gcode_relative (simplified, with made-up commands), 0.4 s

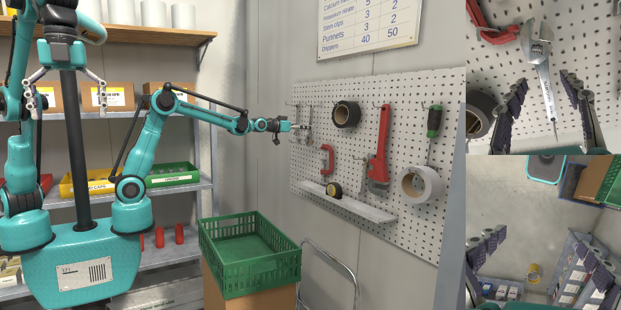R 454 63 1520, 0 0 -100, 0 100 0, 116. L 31 992 1423, 0 100 -9, -100 0 0, 60. Camera 1183 160 1557, -91 36 -19, 37 93 -1

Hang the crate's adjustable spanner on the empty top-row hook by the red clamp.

T1 G91 G1 X0.0 Y-0.9 Z0.0
T2 G91 G1 X0.8 Y-77.6 Z1.1
